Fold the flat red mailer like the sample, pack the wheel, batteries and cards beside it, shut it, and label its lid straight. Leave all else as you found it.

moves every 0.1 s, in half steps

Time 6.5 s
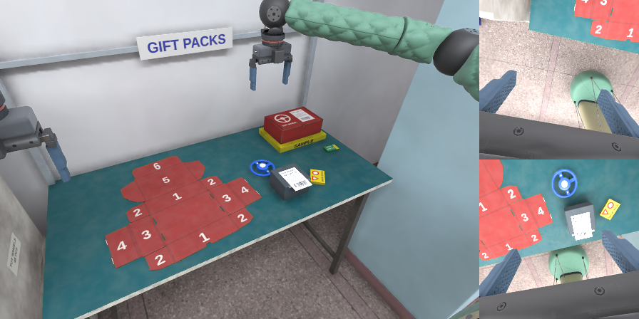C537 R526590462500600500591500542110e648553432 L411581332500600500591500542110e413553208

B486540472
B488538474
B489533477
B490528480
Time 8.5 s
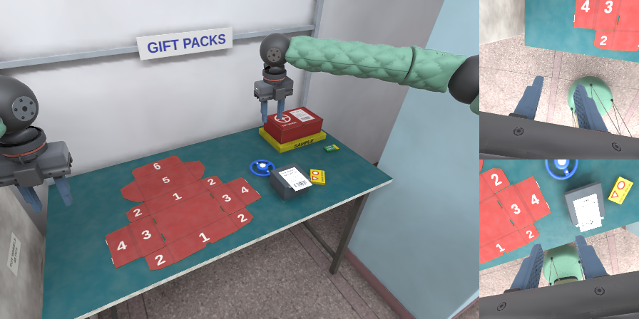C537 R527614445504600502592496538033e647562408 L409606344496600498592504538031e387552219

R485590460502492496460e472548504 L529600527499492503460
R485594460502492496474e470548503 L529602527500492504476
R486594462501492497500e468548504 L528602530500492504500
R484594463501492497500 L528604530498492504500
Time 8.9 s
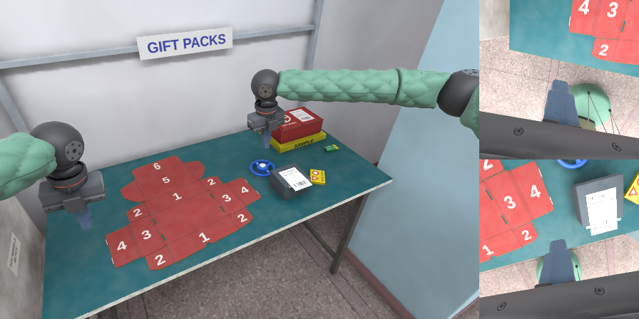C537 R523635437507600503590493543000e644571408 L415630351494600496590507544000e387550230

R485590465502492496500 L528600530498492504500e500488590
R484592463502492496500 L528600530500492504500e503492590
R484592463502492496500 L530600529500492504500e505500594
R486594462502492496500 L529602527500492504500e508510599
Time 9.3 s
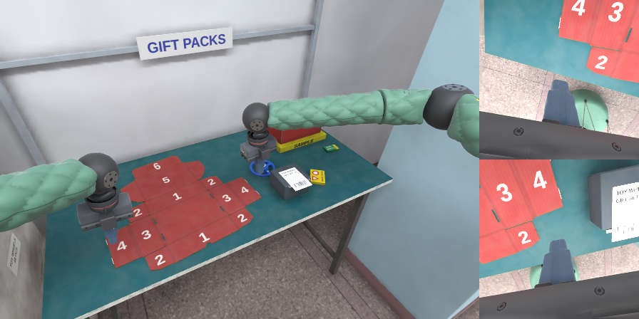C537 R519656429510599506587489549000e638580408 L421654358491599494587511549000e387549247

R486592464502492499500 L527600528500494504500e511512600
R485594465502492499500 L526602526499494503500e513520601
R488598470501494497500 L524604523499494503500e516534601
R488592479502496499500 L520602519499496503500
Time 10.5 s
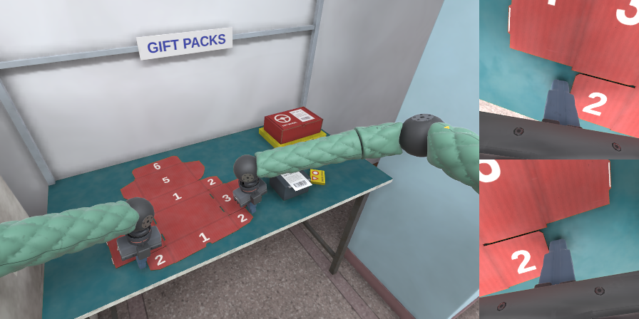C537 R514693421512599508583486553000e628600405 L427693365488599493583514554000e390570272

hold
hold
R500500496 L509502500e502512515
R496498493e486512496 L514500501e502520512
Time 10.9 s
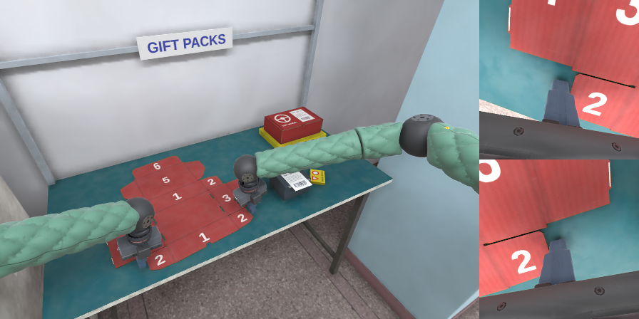C537 R513693421512599508583486553000e628600405 L428693365488599493583514554000e390570272

R493498492e482510496 L518500504e504524511
R493496492 L514498504e503524510
R496488493 L511490503e502514508
R497480495 L508482502e501502506
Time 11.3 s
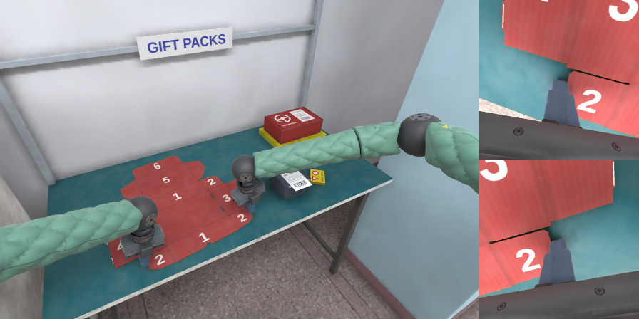C537 R512693420512599508583486553000e627600405 L429693366488599492583515554000e390574271

R497470495 L510470501e501496506
R493460492 L514460504e501488511
R489458488 L517458506
R489464488 L516462507501500497500
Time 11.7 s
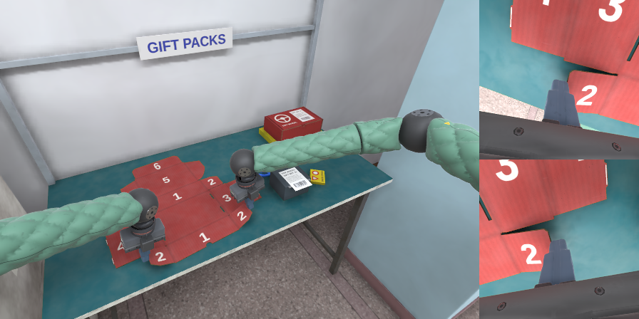C537 R511685419512599508583485553000e627597406 L431686367488599492583515554000e389571270

R507488501497498506500 L497488495503500494500
R524518514493500511500 L479516484507500489500
R523538512491500512500 L482534485509500488500
R508542502493500511500e507536492 L497540495507500489500
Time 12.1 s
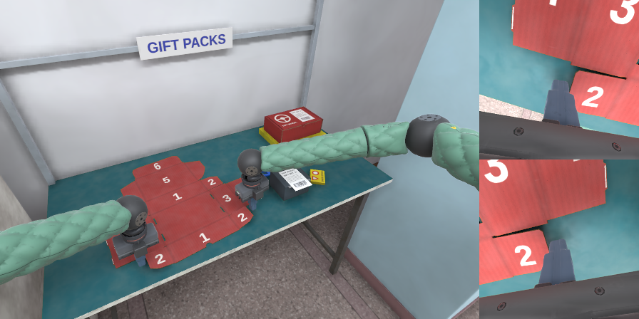C537 R514691421505600503584494554000e633601406 L428691365495600497584506554000e388573264

R495528496494500510500 L509526504507500492500
R487506489496500509500 L517506509505500493500
R486482487 L518482508
R489464488499500503500 L518466508
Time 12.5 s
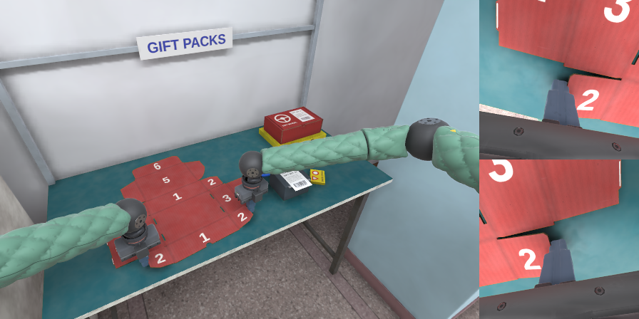C537 R511691419501600501584499554000e634603405 L430691366500600499584501555000e388575264

R484460484 L522460511502502499500e504490519
R478464482 L526462513e505488525
R473468481496500505500 L530466517504500495500
R468474477493500511500 L535474521507500489500
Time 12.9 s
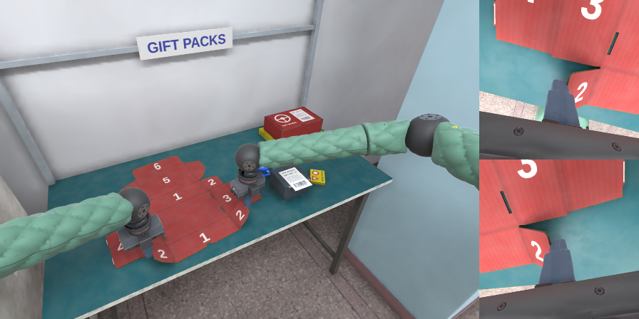C537 R507683416498600499584502554000e632600406 L435683369502600502584498555000e388572264

R461482472490500515500 L543480526510500485500
R457488469490500515500e476518495 L548486528508500486500
R456490467494500510500 L549490530506500490500
R456498467497500506500 L548498528505500493500
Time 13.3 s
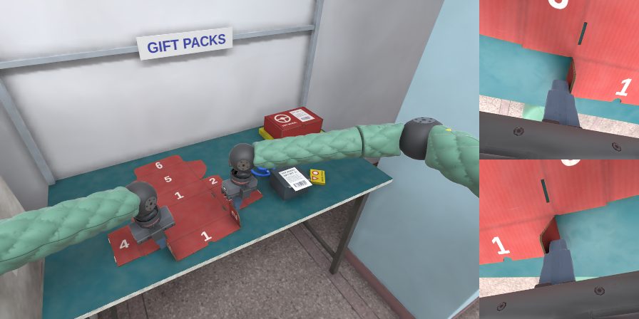C537 R497682410489599493583513554000e629603405 L444682376511599507583487554000e389573267

R459510468 L546512524e514512554
R464520472 L543522524e518508564
R468530477 L538530522e518516561
R477538481 L528536516
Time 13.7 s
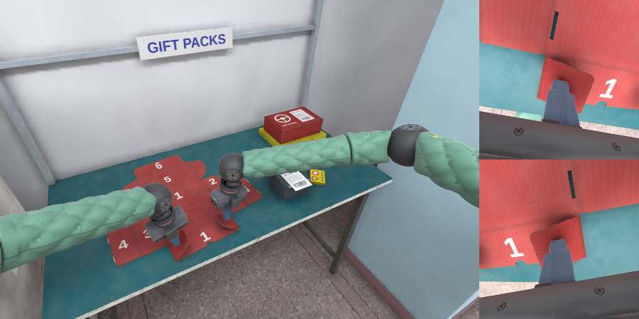C537 R489687405489599492583514554000e621607403 L453688381512599508583486554000e391575277

R486530487 L519530510
R495522491 L511522503
R500512496 L504512500
R503502498 L501500497
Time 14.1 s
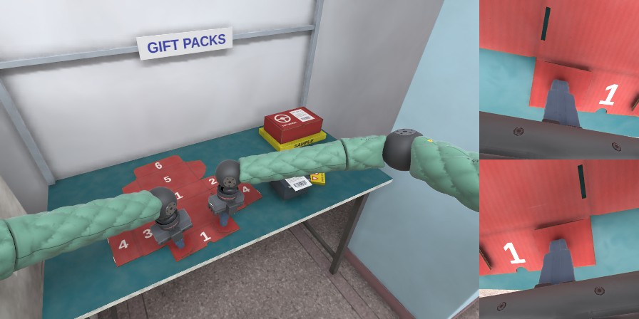C537 R487692404488599493583514554000e618610402 L454692382512599508583486554000e393577280

R512482505 L493480492
R524460514e513480506 L479458484
R545444530e532468512 L458446471499500503500
R563448542502500496500e541472511 L438450459498500504500
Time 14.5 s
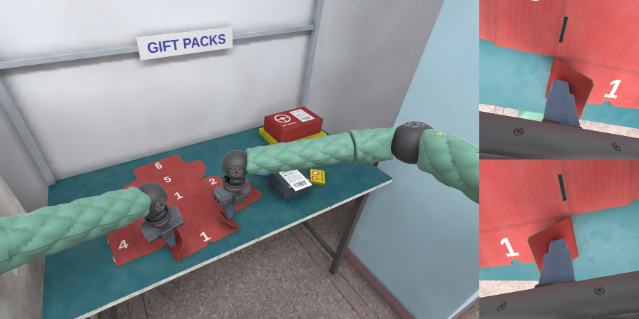C537 R494684409489599493583513554000e623605404 L447684378511599507583487554000e390574273

R563466563507500492500e524474510 L421466466494500510500
R544486578510500485500 L412484490490500515500
R513498592510500485500 L414498526490500515500
R484506597508500486500 L419504555491500512500e516498569
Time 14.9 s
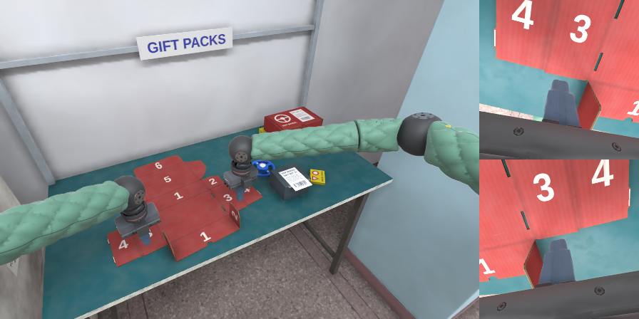C537 R501681426499600499584502554000e626599406 L428681379502600501584498555000e389572268

R470506597507500489500 L425506566491500512500e521498582
R471502595507500489500 L428502564492500514500e524504578
R473500591509500488500 L429500561494500513500e526510577
R471500590510500490500 L427500562494500513500
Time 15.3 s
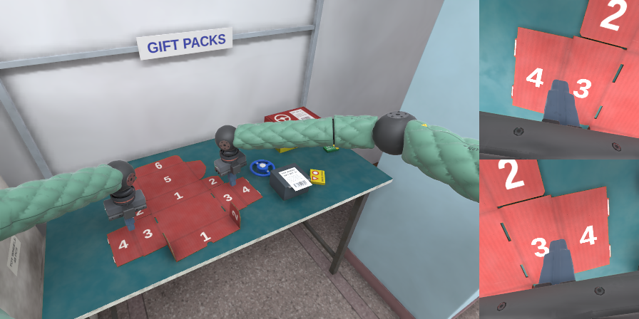C537 R494683448508600504584491554000e609597404 L411683394493600495584508554000e393571282

R467512588509500492500e381512464 L433512563494500510500
R464524582506500494500e367522451 L441524566498500508500
R467530563 L456530557
R474530543 L472530544499500503500
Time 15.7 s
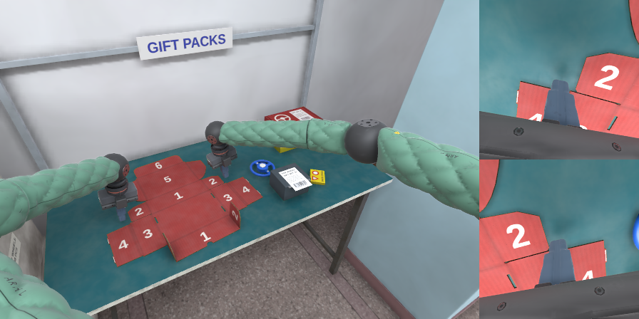C537 R487689465512599506583487554000e588600397 L399689408489599492583513554000e399575296

R486516520 L488516523
R498500504503500501500
R504494495
hold
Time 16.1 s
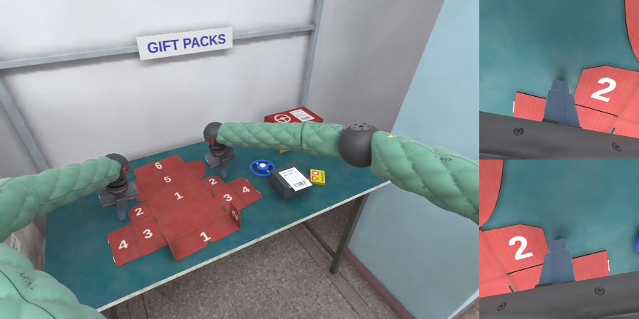C537 R486690466512599507583486554000e583601395 L398690410489599492583514554000e401577299

hold
hold
R503508498 L507506508501502502500
R506514499 L514512513
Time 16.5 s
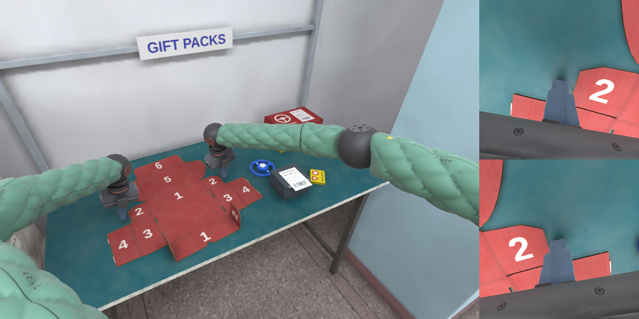C537 R485692466512599507583486554000e583602394 L399692411488599493584514553000e402577300

R505514497 L515512510
R502506495 L510506506
R498500492 L508502502
R495500491 L508500502
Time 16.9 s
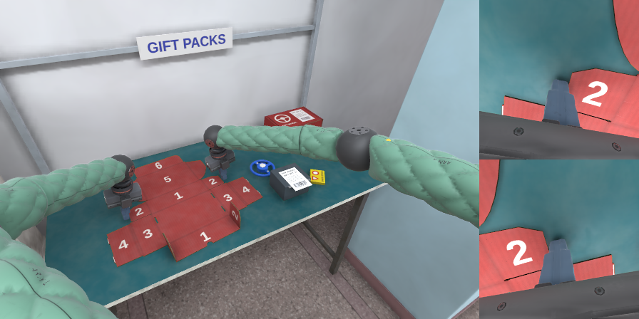C537 R485693466512599508583486554000e582603394 L400693412488599493583514553000e403579302

R492500491500500500500 L511500503
R492498491 L511500503
R495492491 L509492504
R495482491 L508484502e513502523
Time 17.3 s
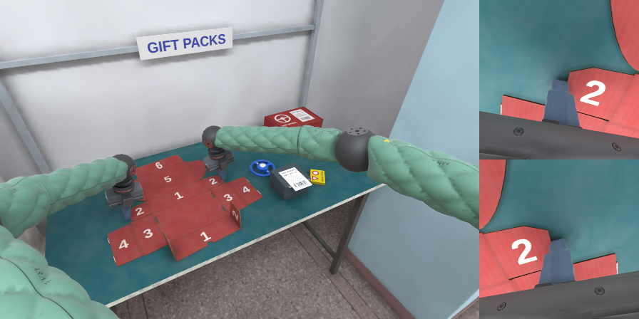C537 R484693466513599508583485553000e581604393 L401693413487599492583515553000e403579303

R495470491 L511470503e510500517
R493460488 L514460504e509500516
R487456485499500503500 L520456507e511498519
R487462485 L518460508e512500521
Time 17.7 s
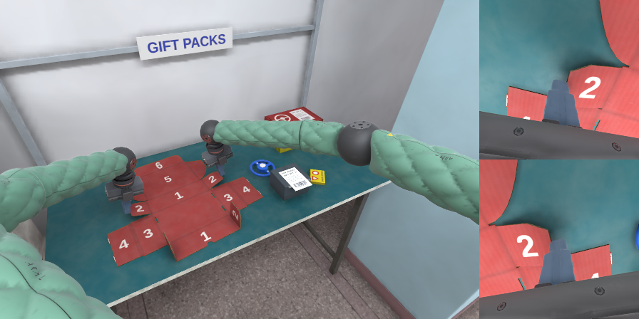C537 R483686465512599508583485553000e582600395 L402686414487599492583515553000e403575303

R505488497495500507500 L500486496503502494500
R523518512493500511500 L479516484507502489500
R523538512494500513500 L480538486509500488500
R507542501494500513500 L496544493507500489500
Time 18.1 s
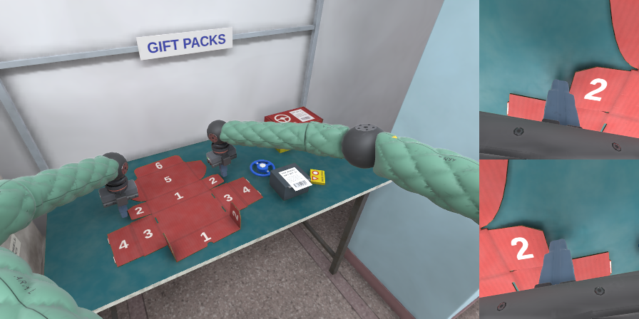C537 R486691466505600504584494554000e586603396 L400691412495600497584506553000e401578298

R497528490493500511500e461528476 L512526505507500489500
R489502488493500508500 L518502508507500492500
R488480486 L518480508
R488466486 L518466508e513498527
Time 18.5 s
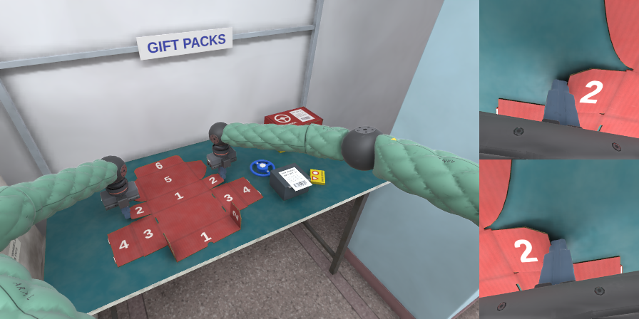C537 R484691465501600500584499554000e586604395 L402691413499600500584501554000e400581297

R481458483501500502500 L523458512
R477462481499500503500 L528462514501500497500
R471468477497500506500 L533468518503502494500
R465474474493500511500 L538474522506502490500
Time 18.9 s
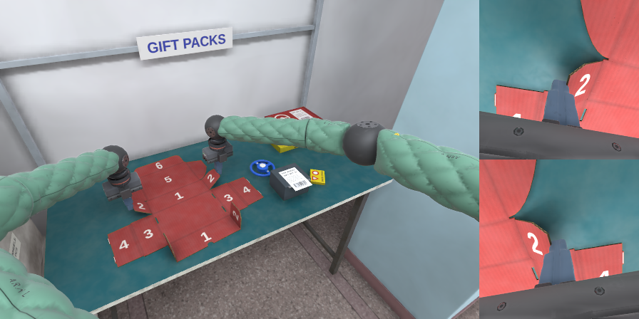C537 R479683462498600499584502554000e586601396 L406683416502600502584498554000e400577298

R457482469490500515500 L545482527508500486500
R453490467490500515500 L549490530510500485500e514518524
R456492467494500510500 L549490530507500489500
R460496465497500506500 L550496527503500494500
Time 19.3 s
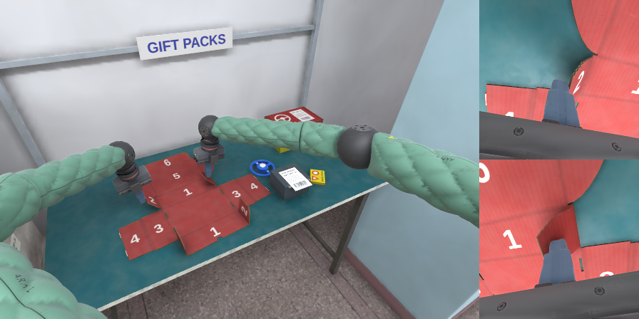C537 R468683456490599493583512554000e583602394 L416682423511599507584487553000e401578299

R462506466 L549508525
R465518471 L542518522
R469530474 L537530520
R477536479e428520451 L529538515
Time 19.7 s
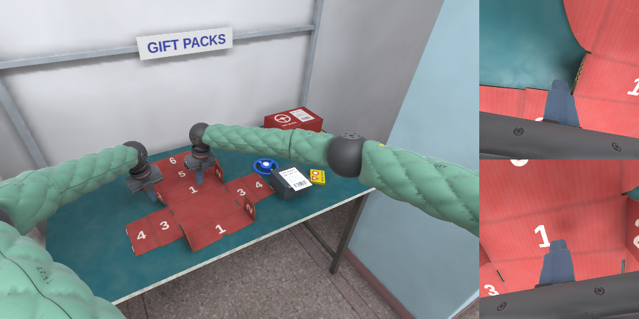C537 R460688450489599492583514554000e575606390 L424685428512599508583486553000e405581305

R488530486e439516457 L524546510e531536538
R497520495 L513538506501500502500e524530535
R503510498 L504508502
R505502493 L506502494
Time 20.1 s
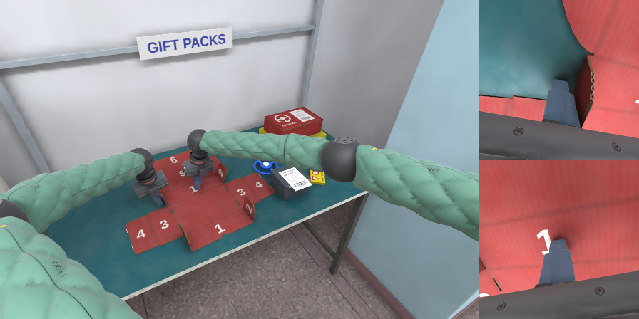C537 R459693450489599492583514553000e571607387 L426693429512599508584486553000e407584309

R508498486 L509496488
R515498478 L514496480
R521500472 L518496471
R523500468 L522496467
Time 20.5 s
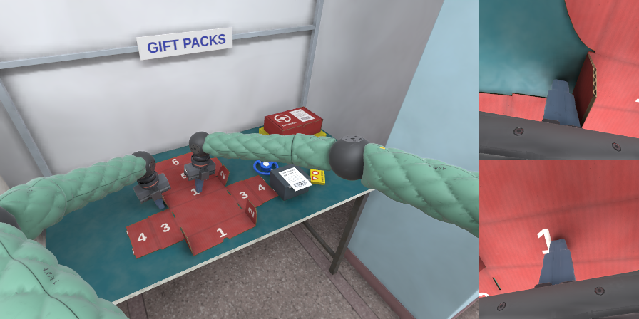C537 R462693445489599493583514553000e577608390 L429693424511599508584486553000e405583306

R526500465 L522496467
R527500462 L524496466e498504497
R525500463e518506504 L523496464e500502496
R525500463 L524496466e499502498
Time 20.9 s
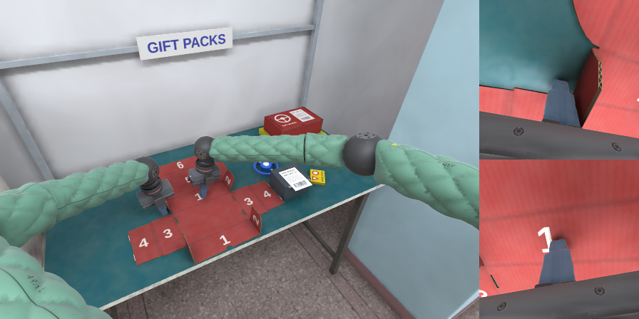C537 R467693437488599493583513554000e588608395 L434693417511599508584486553000e402581301

R525500463 L524496466e498508497
R523500464 L524496466e498510497
R522500469 L520496470
R518496476 L514492476
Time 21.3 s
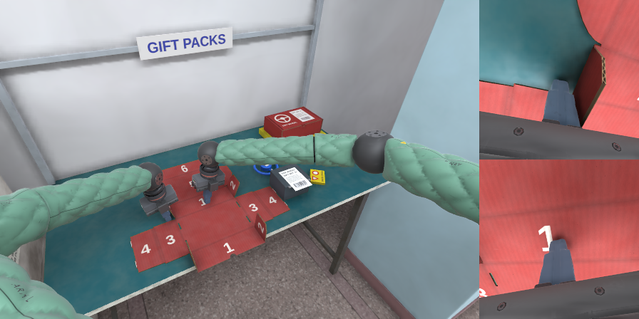C537 R471693431489599493583514553000e596609398 L438693410511599508584486553000e400580297

R518480492 L496472477
R522460506 L475448475
R534446520 L450438460498502505500e484478468
R552446530502500499500 L437440437499506514500e479468450
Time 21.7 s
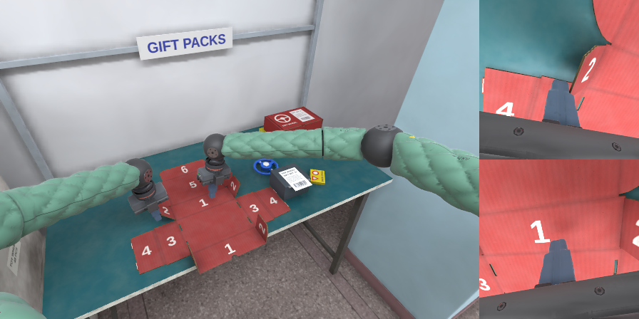C537 R477685433489599493583513553000e602606400 L430683403508599507585489552000e396575288

R563458538504496495500 L471444424503518530500e480464452
R563472542507488492500 L517450421507528544500
R545480534507474492500 L553454427512534550500
R517476522506462494500 L571456435517538550524e500472496
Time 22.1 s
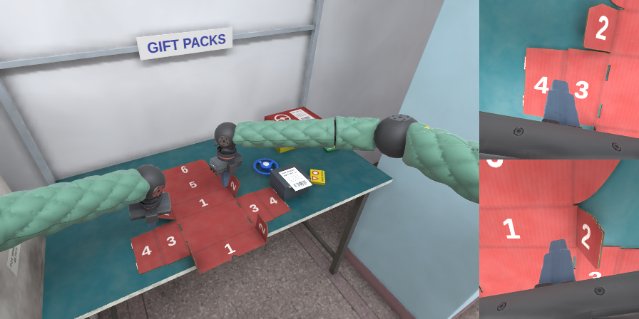C537 R488679441494600496575507565000e610599403 L434672386479596517593515533000e391566276

R502476512506456494500 L581472440519542549500
R496474509504454495500 L590484447520544548500e506520519
R494476506503454498500e466494496 L590496451521542545500e508546523
R494476506503454498500e463486496 L592496455520542544500e511548535
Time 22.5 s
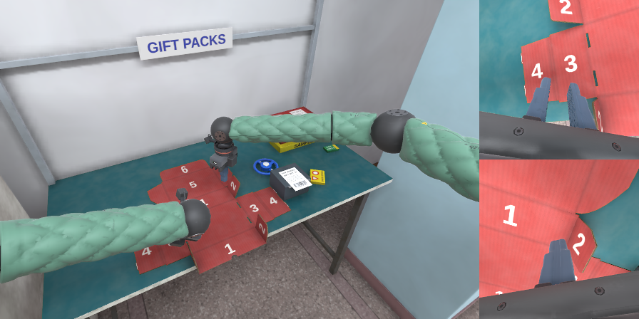C537 R487674443498600498548502588000e607596404 L453669374457579543589545507024e391568276

R494474506503454498500e470492492 L599496455523544544500e513560539
R495484498503454498540e470500492 L597502456523544544500e517574539
R493490492502454499540e470500492 L589510463523544544500e524574546
R490494487502454499540e470504492 L583522469524544546500e521588534
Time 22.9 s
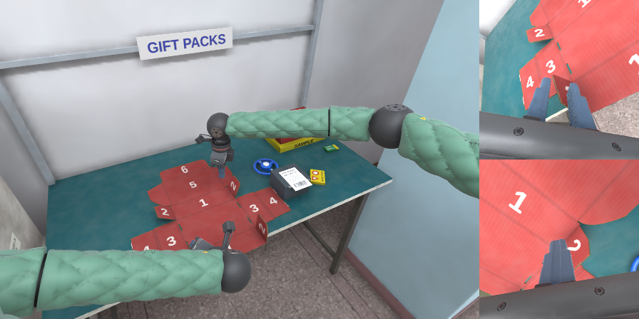C537 R485671443500600500514500599008e604592403 L473670366453553571569572491024e394582284

R490500483500454500540e472510491 L577534474524544546500e520614511
R491500480500454500540e474510491 L573542479524544546500e518618492
R492498482500456500540e477510492 L569544484524544546500e519610480
R492498482500456500531e474510491 L567548488524544546500e517600470
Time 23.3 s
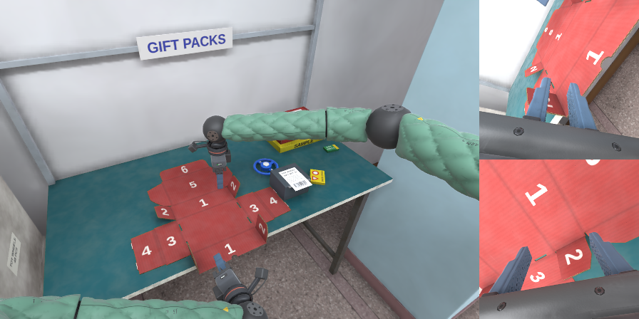C537 R482672439500600500479500598089e602592403 L489680361467524591536593489024e399606284

R492500482500454500500e474510491 L559554503521544545500e516584468
R493500483501456502500e476508490 L550558520521544545500e517564481
R494498485501464502500 L538556527520538539500e515544494
R496498489500470500500 L526546526515530531500e514524508
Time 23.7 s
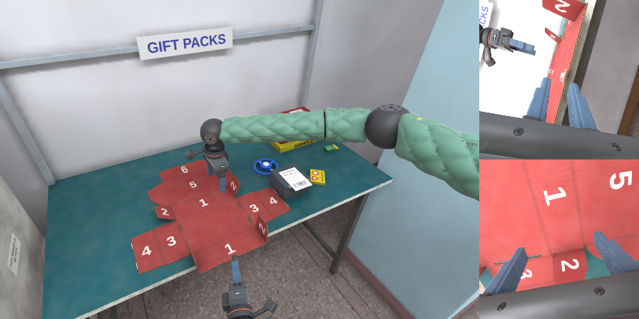C537 R480672436500600500450500587090e601592403 L499691365491502600505600498024e402622279

R499498494500484500500 L512526516507516517500
hold
R503496498500500500500
L502498499
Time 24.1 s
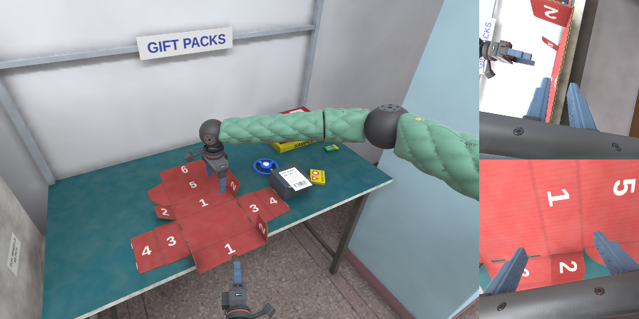C537 R480673436500600500446500584090e600592403 L499693366496500600500600500024e403622280

hold
R502496499
R503494498
L504496500
R503494498
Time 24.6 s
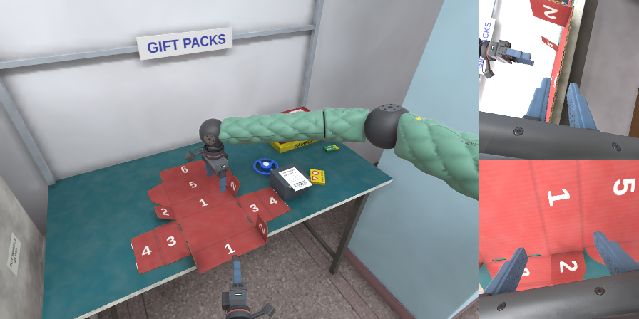C537 R480672435500600500446500584090e601592403 L500693366496500600500600500024e403622281

L502496499
hold
hold
R504496500498514501460 L497468499499498498476
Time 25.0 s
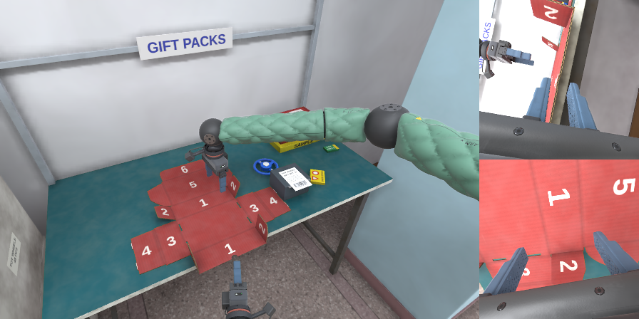C537 R480672435500600500447500585090e601591403 L499693366496500600500600500024e403622280

R506498499498528501460 L487436501496494493500e480466486
R509498500497538502460 L465420511490482483500e475454480
R510498501496546500460 L444418523484472472500e476450477
R510500501496550500460 L434438530480466465500
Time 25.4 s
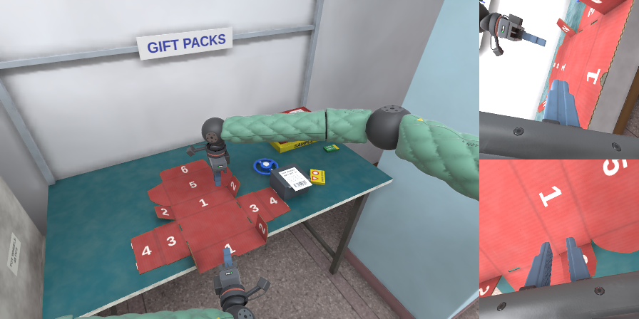C537 R481672436499600497476502597010e602593403 L490676370481511598517598492000e398613276

R509502500494552501500 L427456534477462460500
R508502502495552503500 L425470533476460458500
R509498504497552502500e494512497 L424474532477460460500e487464494
R510498501496552500500e494508497 L420478529477460460500e490462494
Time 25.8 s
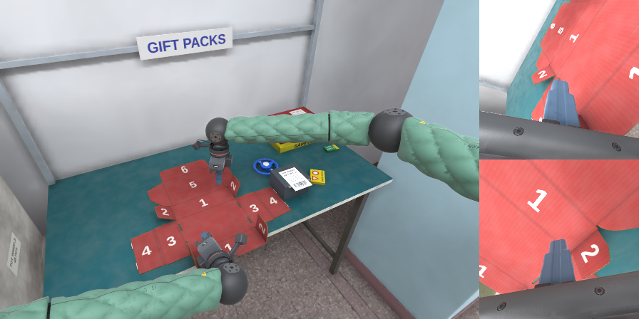C537 R483673437496600495516506598000e605595403 L473670378461537584549586485000e394606272

R507498501496550500500e494512497 L420486525477460460500e491466489
R507498501497550502500 L416490522477460460500e490470487
R510498501497550502500 L418492521476462461500e490466490
R511500503494552501500 L415492521475460459500
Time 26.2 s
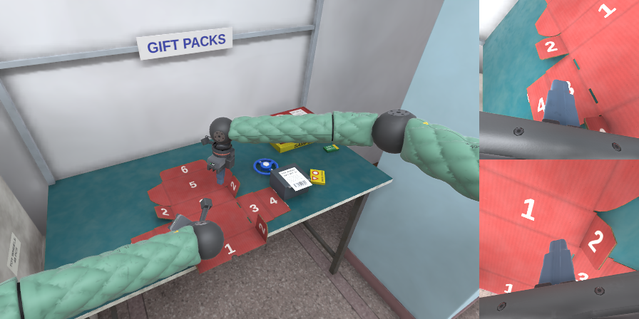C537 R484674437493600494552509585000e608596404 L454669384454564562576564491000e391598268

R508500502494550501500 L417494520476460458500
R507504501495550503500 L423496523476460458500
R507510501497550502500e495518496 L431498525477462460500
R509538504496546500500e488528491 L442502531477460460500
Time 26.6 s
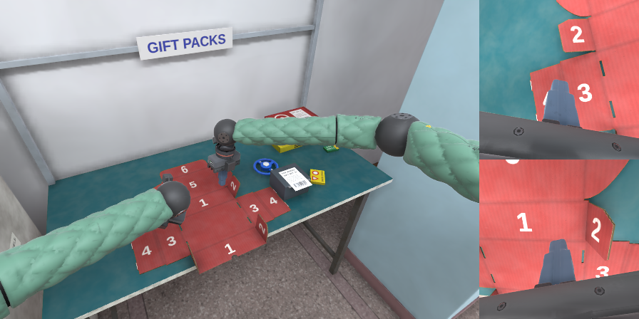C537 R485676438489599493580513558000e611599404 L437669390463586536593536508000e390593266

R508564502497538502500e483544487 L451506535476460461500
R507570501498524501500 L462512538476462461500
R504558500500510500500 L469516543477462460500
R503538498 L471534546478462462500
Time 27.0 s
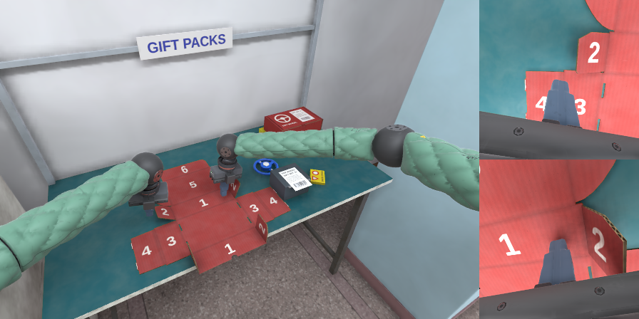C537 R486691438488599493588514545000e610606402 L428673400485598510594511532000e393594275

R501518497 L478552547480466465500e532536574
R501510497 L488562539488476475500e531538563
R502510496 L499560526493488488500e529538550
L513532515
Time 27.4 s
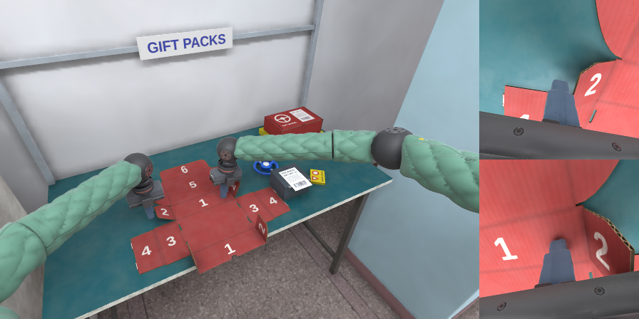C537 R485693439488599494588514545000e610608401 L426686407500600499589500546000e398600286

L528496516502500499500
L534478515504500495500
L537476516507500492500
L546480520506500487500
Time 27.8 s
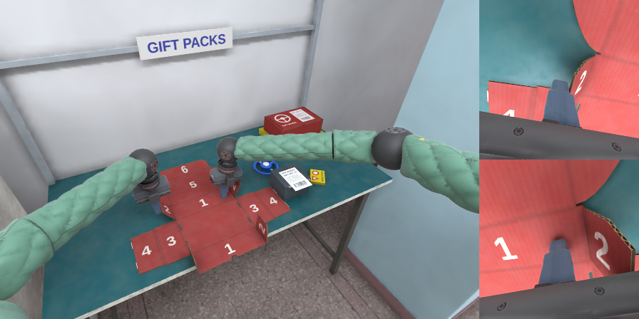C537 R486693438488599494588514545000e610608401 L432682411505600503589494546000e399601288

L551482524507500484500
L551492524506500490500e518514531
L551502524504500495500e522514538
L548512524e524520539
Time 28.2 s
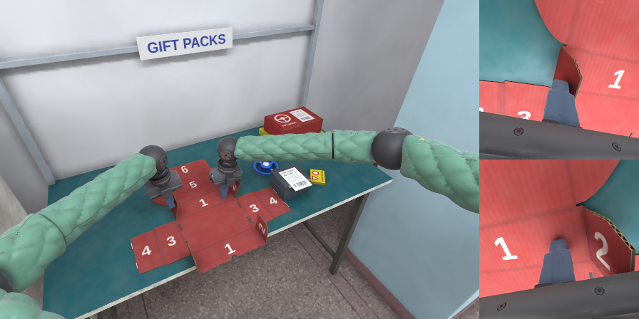C537 R486693438488599494588514545000e610608401 L443682417512599506588487546000e402603292

L543522519e526522543
L538532518
L531534515
L518530508
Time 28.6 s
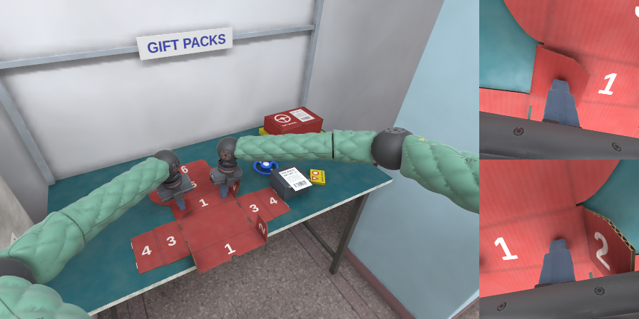C537 R486693438488599494588514545000e610608401 L450690420512599506588487546000e406607298

L511522503
L504514500
R502504496 L503506498
R502486496
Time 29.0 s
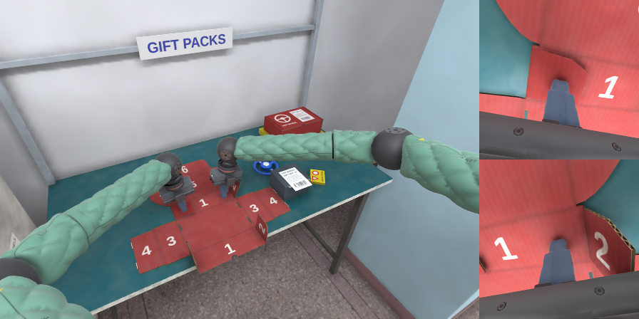C537 R486693438488599494588514545000e609608401 L451692421512599507588487546000e407609299

R502460496e489486501
R502432499e494468506
R504414500
R516416505501500497500
